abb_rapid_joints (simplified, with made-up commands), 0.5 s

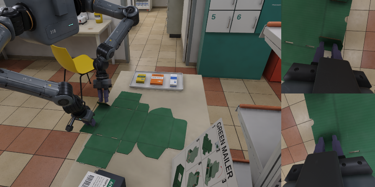R joints 73 60 -110 104 -44 4 31, 384 -247 25, -6 40 -91, 99 15 1, 24. L joints 81 10 -119 107 -39 -29 94, 358 -84 54, 20 -38 -91, -98 -17 -14, 24. Torso joints 488. Base. Camera 963 -779 722, -38 72 -58, 90 44 -3
T_ROB_R: MoveAbsJ [72.9,59.8,-110.3,104.1,-44.4,4.1,30.8], v10, fine, tool0;
T_ROB_R: g_MoveTo 24.3;
T_ROB_L: MoveAbsJ [80.8,9.6,-118.7,106.8,-39.3,-29.2,93.8], v10, fine, tool0;
T_ROB_L: g_MoveTo 24.0;
Set_torso [488.1];
Set_base [0.0,0.0,0.0];

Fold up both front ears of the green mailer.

T_ROB_R: MoveAbsJ [72.2,59.5,-110.7,103.6,-43.7,3.9,29.9], v10, fine, tool0;
T_ROB_R: g_MoveTo 24.4;
T_ROB_L: MoveAbsJ [76.5,6.8,-117.0,96.4,-37.9,-18.7,90.8], v100, fine, tool0;
Set_base [0.1,-0.2,0.0];
